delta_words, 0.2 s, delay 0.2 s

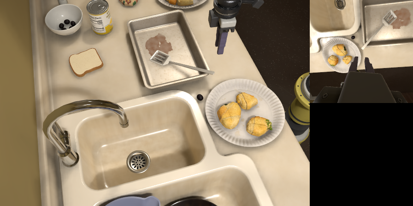R 169 681 596, 3 100 0, -8 1 100, 20. Camera 1797, -3 86 51, 100 4 0

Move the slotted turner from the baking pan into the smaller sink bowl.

R left 26 down 41 away 20 tipnear 1 cw 16 tipright 2 close 1
